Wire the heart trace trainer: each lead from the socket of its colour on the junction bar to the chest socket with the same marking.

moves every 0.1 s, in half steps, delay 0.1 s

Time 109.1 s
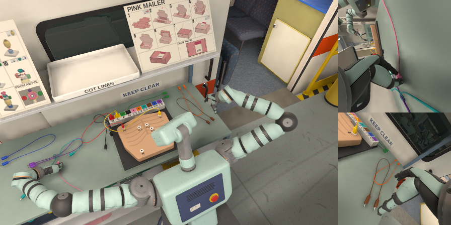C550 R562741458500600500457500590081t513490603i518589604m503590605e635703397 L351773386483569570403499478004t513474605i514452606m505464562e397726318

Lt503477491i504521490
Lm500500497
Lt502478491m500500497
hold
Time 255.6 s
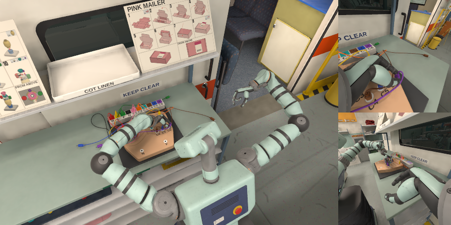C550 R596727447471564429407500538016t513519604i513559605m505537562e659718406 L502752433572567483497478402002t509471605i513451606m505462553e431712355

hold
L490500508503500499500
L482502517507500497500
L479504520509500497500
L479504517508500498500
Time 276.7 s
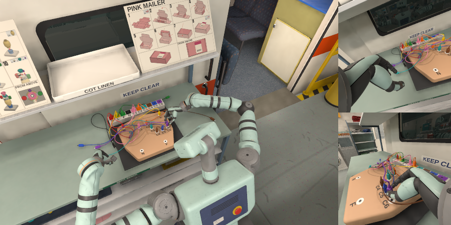C550 R499753440461564433412497548003t513528604i514548605m505538553e609736446 L433726368534591526561500420016t513481604i513441605m505464562e430733279

R498498499i501489496
R501502498
R504508498
R503510499
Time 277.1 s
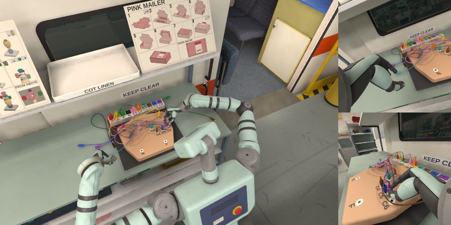C550 R498754440461563433412498548003t513528604i513549605m505538553e608737446 L433726368534591526561500420016t513481604i513441605m505464562e430733279

R504508498
R509502490
R516498480
R522498474
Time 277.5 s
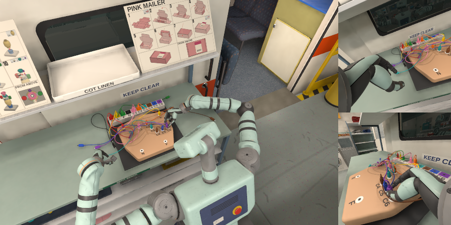C550 R500756438461563433413498548003t513528604i513549605m505538553e610737446 L433727368534591526561500420016t513481604i513441605m505464562e430733279

R528498473
R533498472
R538498475t501512496i502488495
R541498479t501511497i502489496
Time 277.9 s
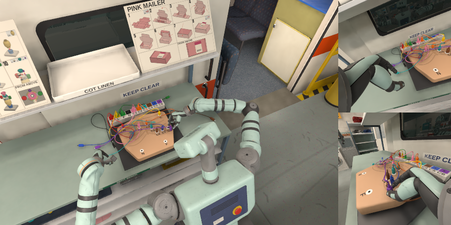C550 R506756432461563433413497549003t513528604i513549605m505538553e618736444 L433727368534591526561500420016t513481604i513441605m505464562e430733279

R543500483t502513496i503486495
R542500485t502516494i503484493
R540502484t501511496i501489496
R534502485
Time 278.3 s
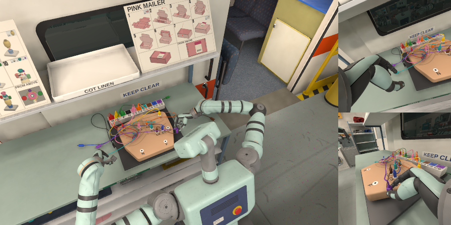C550 R514757429461563433413497549002t513528604i514549605m505538553e624736442 L433726368534591526561500420016t513481604i513441605m505464562e430733279

R527500489
R513496495
R500490500
R491478503
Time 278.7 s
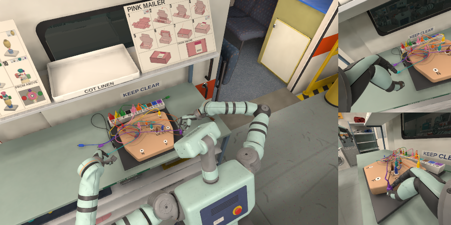C550 R518757428461563433413497548002t513528604i513549605m505538553e630735439 L433726368534591526561500420016t513481604i513441605m505464562e430733279

R484470506
R472470517
R460474526e452494518
R449486533
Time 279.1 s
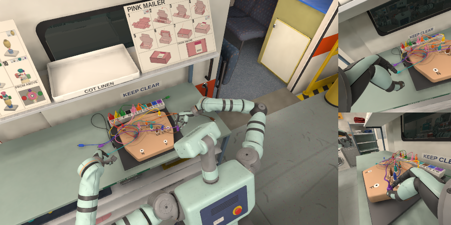C550 R513751431462563433412498548003t513528604i513549605m505538553e625734441 L433726368534591526561500420016t513481604i513441605m505464562e430733279

R445498535t502513496i503486495
R454508532t502516494i503484493
R467510524t503518493i504481492
R481506514t503521492i503479490
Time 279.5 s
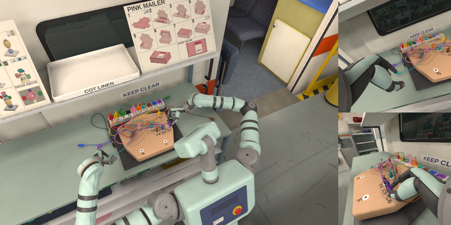C550 R502752438462563433412498548002t513528604i514548605m505538553e613735445 L433727368534591526561500420016t513481604i513441605m505464562e430733279

R494502506t502514495i502486494
Rt502510496i502490496
R503498499
hold
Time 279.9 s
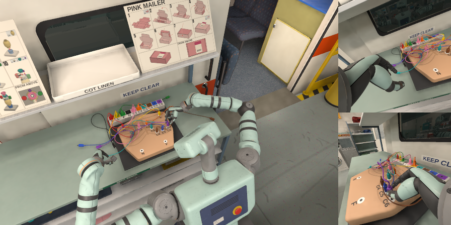C550 R500753440461563433412498548003t513528604i513549605m505538553e610737446 L433726368534591526561500420016t513481604i513441605m505464562e430733279

hold
hold
R501504498
R501510498501500503500
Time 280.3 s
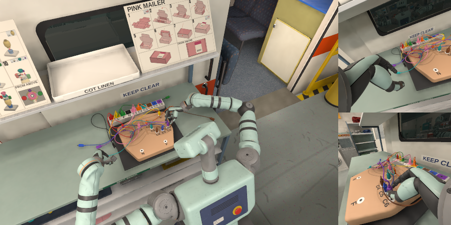C550 R500753440461563433412498548003t513528603i514548605m505538553e610737446 L433726368534591526561500420016t513481604i513441605m505464562e430733279

R501510498
R504506498
R504506498
R501506498
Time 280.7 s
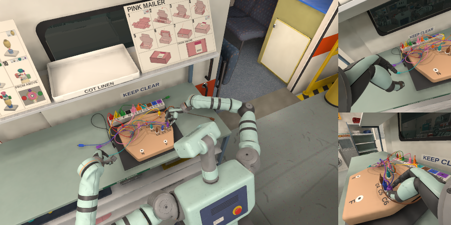C550 R500756440461563433412497548003t513528603i514548605m505538553e610738446 L433726368534591526561500420016t513481604i513441605m505464562e430733279

R501506498
R503508499
Rt501513496i502487495
Rt500516495i502484494
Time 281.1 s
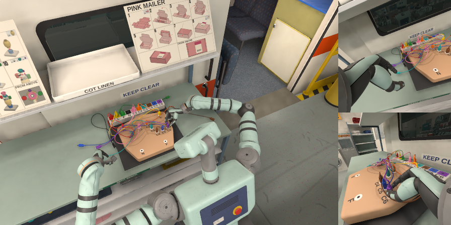C550 R500757440460563433413496548003t515528603i514548605m505538553e611739446 L433726368534591526561500420016t513481604i513441605m505464562e430733279

Rt500518493i503482492
Rt501520492i504479490
Rt501522491i505476489
R502502497t502530485i506470482
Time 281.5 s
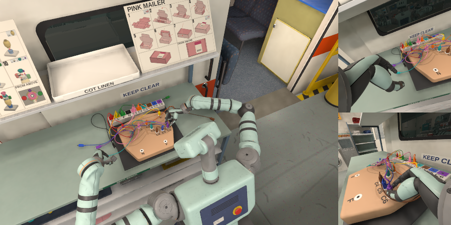C550 R500757440460563433413496548002t515529603i514548605m505538553e611740446 L433727368534591526561500420016t513481604i513441605m505464562e430733279

Rt504535479i508465476
R502502494t504536478i509464475
Ri508464475
R502502497
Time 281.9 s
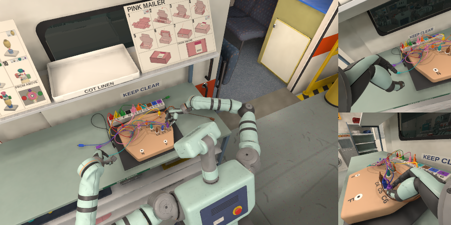C550 R500757440460563433413496548001t515530603i513548605m505538553e611740446 L433726368534591526561500420016t513481604i513441605m505464562e430733279

R504506498t503535479
R504508498
R502510497
R502512497
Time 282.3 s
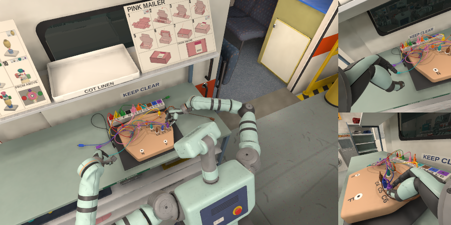C550 R500758440460563433413496548001t515530603i514548605m505538553e611740446 L433726368534591526561500420016t513481604i513441605m505464562e430733279

R502514497
R502514497
hold
hold
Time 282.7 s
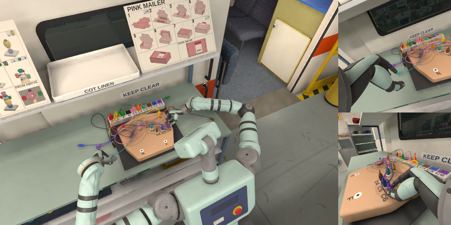C550 R500759440460563433413496548001t515530603i514548605m505538553e611741446 L433726368534591526561500420016t513481604i513441605m505464562e430733279

hold
R502504497t501523490i504475488
R502498497t500504499i501495499
Rt500499500i500501500
R503498495t500499500
R503496495t500498499i499501499
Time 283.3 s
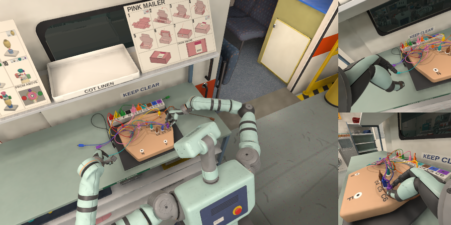C550 R501759440460563433413496548003t514529604i514550606m505538553e611740446 L433727368534591526561500420016t513481604i513441605m505464562e430733279

R503492499i500501499
R511482512t500492500i500507499m500499502
R520468528t499492501i500509499m500499503
R533438544i499507500m500498506
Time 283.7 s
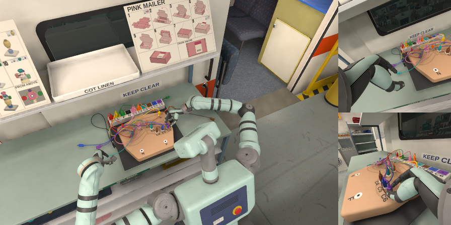C550 R501757441461563433412497548007t514526603i514553605m505538553e611740446 L433726368534591526561500420016t513481604i513441605m505464562e430733279

R544412549t499497501i499503500m500499506
R553402511m500500506e527458489
R557408466e544452481
R551428438t499500500e546460478
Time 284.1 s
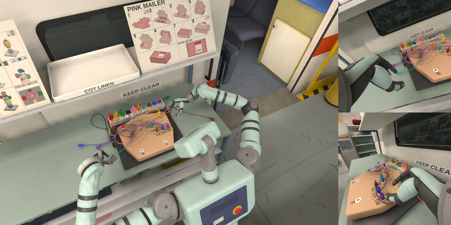C550 R510741448460563433413496548016t513520604i513560605m505536560e616733444 L433727368534591526561500420016t513481604i513441605m505464562e430733279

R539448432m500500501e538472480
R525470449e523484487
R515484471m500500501
R506492487
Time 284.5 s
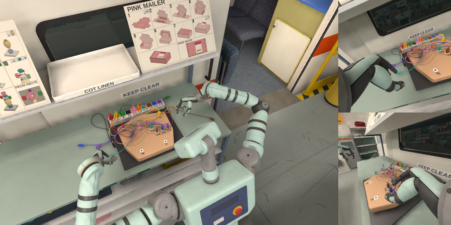C550 R519729435460563433413496549016t513520604i513560605m506536562e626726439 L433726368534591526561500420016t513481604i513441605m505464562e430732279

hold
hold
hold
hold
hold
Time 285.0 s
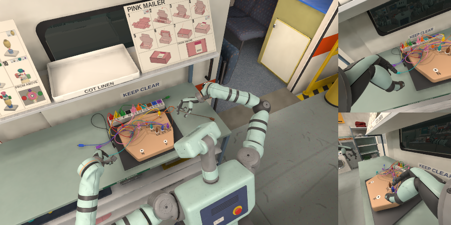C550 R519729434461563433413496548016t513520604i513560605m506537562e626726439 L433726368534591526561500420016t513481604i513441605m505464562e430732279

B500503500
B501511500
B503522500
B504533500
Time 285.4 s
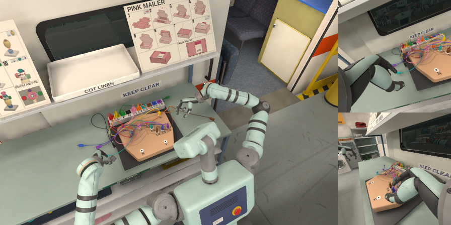C550 R517729433460563433413496548016t513520604i513560605m506537562e624726438 L431726368533591526561500420016t513481604i513441605m505464562e428732278

B505543500
B506551500
B507557500
B507562500
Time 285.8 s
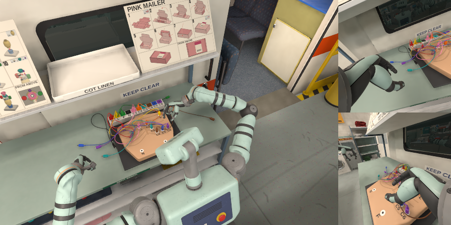C550 R497729427460563433413496548016t513520604i513560605m506537562e607726433 L411726361534591526561500421016t513481604i513441605m505464562e411733273

B507564500
B507564500
B507562500
B507559499
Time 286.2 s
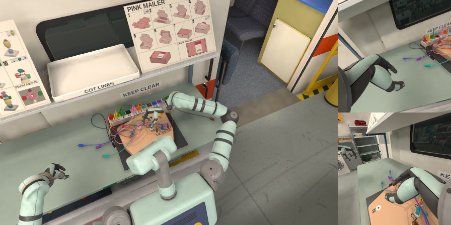C550 R470729417461563433413497548016t513520604i513560605m506537562e581726423 L384727352534591526561500420016t513481604i513441605m505464562e385732264

B506552499
B505543500
B504534501
B503524500
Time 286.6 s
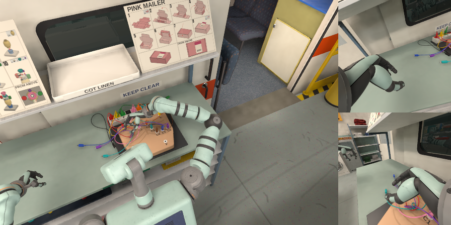C550 R448729410461563433413497548016t513520604i513560605m506537562e556726415 L362727344534590526561500420016t513481604i513441605m505464562e360732255

B501512500
hold
hold
hold
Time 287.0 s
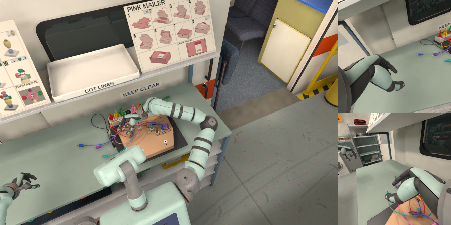C550 R446729409460563433413496548016t513520604i513560605m506537562e553726413 L360726343534591526560500420016t513481604i513441605m505464562e357732254

hold
hold
hold
hold
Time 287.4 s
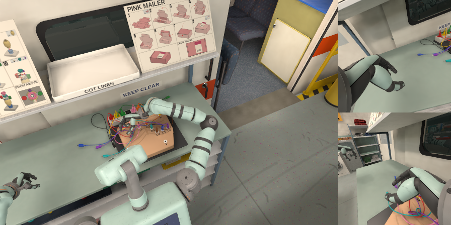C550 R446729409461563433413497548016t513520604i513560605m506537562e553726414 L359727343534591526561500420016t513481604i513441605m505464562e357732254

R503496499502502501500
R499494509507508504500
R495490518512518508500
R491486528520530513500
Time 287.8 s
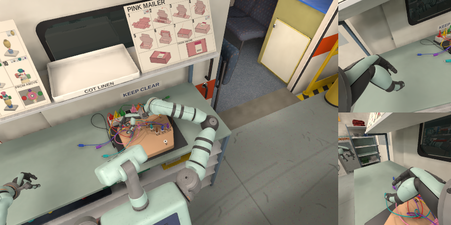C550 R445728410456564437415493552016t513520604i513560605m506537562e553725413 L360726343534591526561500420016t513481604i513441605m505464562e357732254

R488480535528538519500
R488472535534536525500
R489464531536530529500
R490460525538524533500
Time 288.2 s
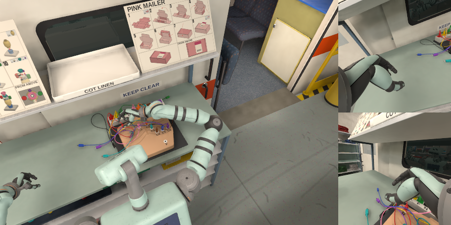C550 R441724419433566465434468568016t513520604i513560605m506537562e557722410 L360726343534591526561500420016t513481604i513441605m505464562e357732254

R492458516540518534500
R493458507543508533500
R491458499546500531500
R491464489547494527500
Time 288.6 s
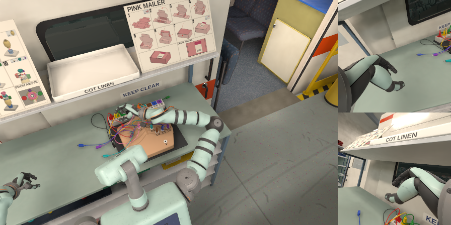C550 R439715423416553491452434558016t513520604i513560605m506537562e558723410 L360726343534591526561500420016t513481604i513441605m505464562e357732254

R490470483548486525500
R488478475550480519500
R487486472549478514500
R485494468548474508500
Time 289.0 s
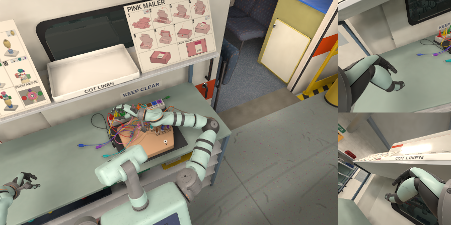C550 R435709419409541498459412524016t513520604i513560605m506537562e555732414 L360726343534591526561500420016t513481604i513441605m505464562e357732254

R485504466548472501500
R483514464547470495500
R482520466544470491500
R484526467544470489500
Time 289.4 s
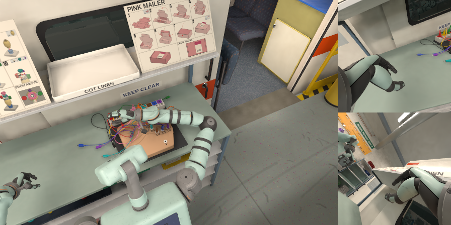C550 R431712410411544492458412478016t513520604i513560605m506537562e550726415 L360726343534591526561500420016t513481604i513441605m505464562e357732254

R484532470543470486500e466468504
R485538473544470484500
R485544476543470483500
R487548479541470482500
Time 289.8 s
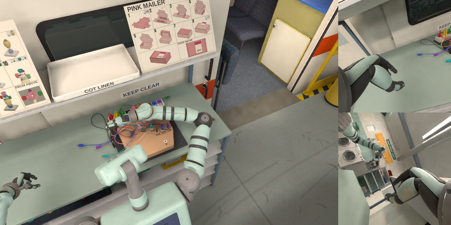C550 R427720405417555490458427446016t513520604i513560605m506537562e545721415 L360727343534591526561500420016t513481604i513441605m505464562e357733254

R488550482541470482500
R487552484541468482500
R487556487541468482500
R490560491541466482500
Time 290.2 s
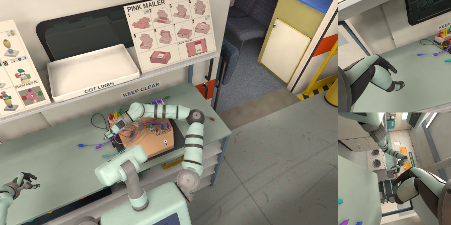C550 R424735401429570491469458415016t513520604i513560605m506537562e532716416 L360726343534591526561500420016t513481604i513441605m505464562e357733254

R491562492539466481500
R492566494538464482500
R491570496536464483500
R488574497529468486500
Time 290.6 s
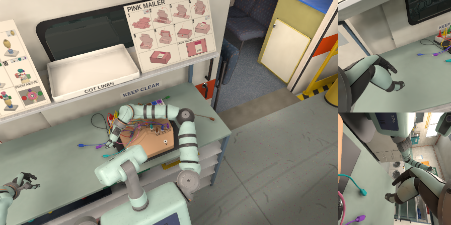C550 R422748401440580495488484402016t513520604i513560605m506537562e523714417 L359726343534591526561500420016t513481604i513441605m505464562e357733254

R487572498522474488500e442508497
R491552499514484493500
R494526498509494497500
R498510499
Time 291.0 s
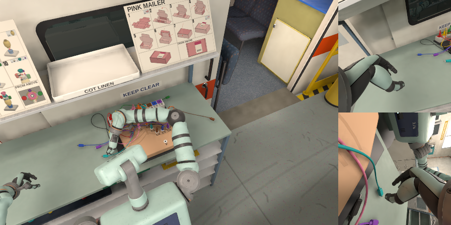C550 R419762401447585497504499400016t513520604i513560605m506537562e511716416 L359727343534591526561500420016t513481604i513441605m505464562e357732254

R501500498500500500500
hold
hold
R489528498500504500500
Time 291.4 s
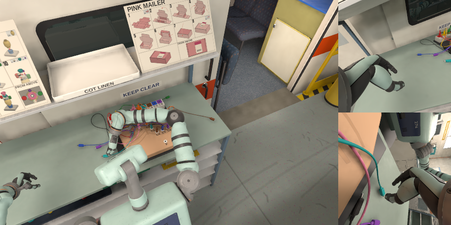C550 R419763401447585498504500400016t513520604i513560605m506537562e510716416 L360727343534591526561500420016t513481604i513441605m505464562e357732254

R479556495500506500500
R482548498
R489528498
R497510498
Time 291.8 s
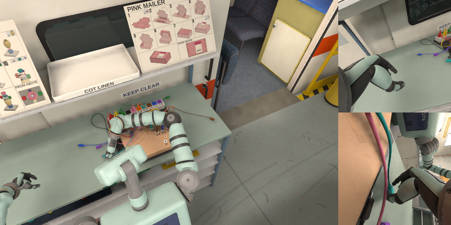C550 R415773401447585499502499400016t513520604i513560605m506537562e507721417 L359727343534591526561500420016t513481604i513441605m505464562e357732254

hold
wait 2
Rt501502500i500499500
Rt501504500i500497500
hold
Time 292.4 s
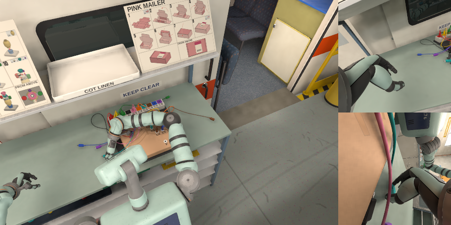C550 R415774400447585499501500400015t512520604i513560605m506537562e506722417 L360727343534591526561500420016t513481604i513441605m505464562e357732254

Rt501504500i500497500
Rt501504500i500497500
Ri500497500
Rt501504500i500497500
Ri500497500
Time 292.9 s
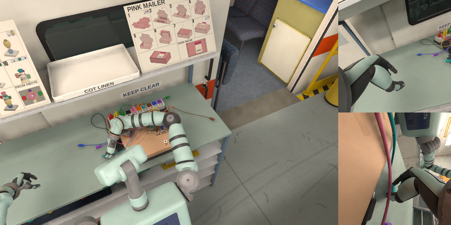C550 R415773400447585499501500400009t512524604i513556605m506537562e506722417 L360727343534591526561500420016t513481604i513441605m505464562e357732254

Rt500504500i500496500
Rt500504500
Rt500504500i500496500
Rt501504500i501496500
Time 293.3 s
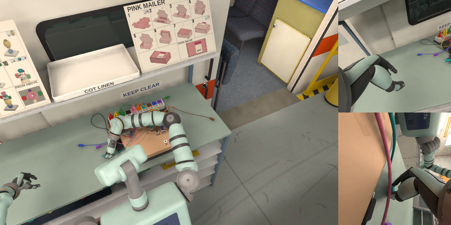C550 R415773400447585499501500400004t512528604i513552605m506537562e506722417 L360726343534591526561500420016t513481604i513441605m505464562e357732254

Rt501501500i500499500
Rt501509497i501491497m500500499
Rt502517493i503483493m500500497
Rt503522490i504479490
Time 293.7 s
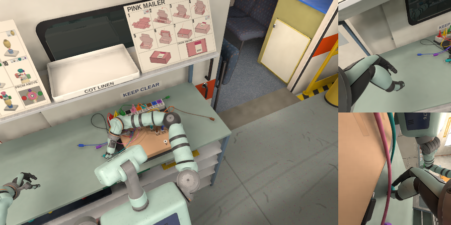C550 R415773400447585499501500400002t512529605i513552605m506537562e506722417 L360726343534591526561500420016t513481604i513441605m505464562e357732254

Rm500500497
Ri504479490m500500497
Ri503479491
Rm500500497
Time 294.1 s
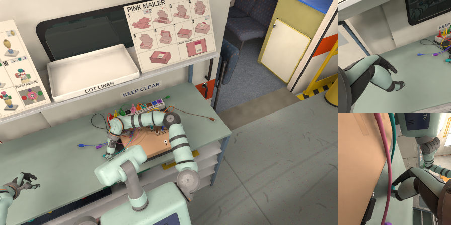C550 R415773400447585499501500400000t513531604i514550605m506537558e506722417 L360726343534591526561500420016t513481604i513441605m505464562e357732254

hold
hold
Rt504520492m500500498
hold
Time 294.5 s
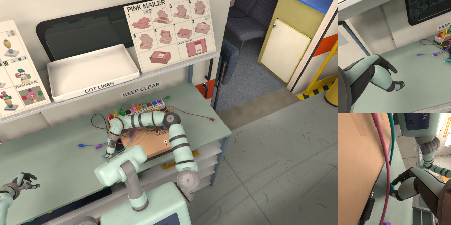C550 R414773400447585499501500400000t511532603i516550605m506537556e506721417 L359726343534591526561500420016t513481604i513441605m505464562e357732254

hold
R504476501500502500500i501479490m500501498
R503444502497506498500
R505406503486514495500t506517493i500481492
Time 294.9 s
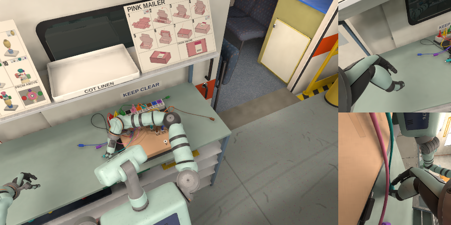C550 R415772400447585499501499400000t511532604i516550605m506537554e506721417 L359727343534591526561500420016t513481604i513441605m505464562e357732254

R510384509476524493500t505511496i501488496
R515392520468532490500t505510497i500489496
R519414532463538487500t505512496i495487495
R526438544460538488500t505515495i500485494
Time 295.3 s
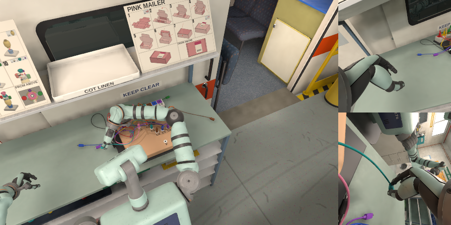C550 R416750403451587494483484403001t512530604i516550605m506538553e510713415 L360726343534591526561500420016t513481604i513441605m505464562e357732254

R532454553460538488500t503518493i502484493
R539470560460540488500t502520492i503482492
R545482566461540486500t501513495i501488495e536508507
R547488573461538486500t500509497i499491497e534510506
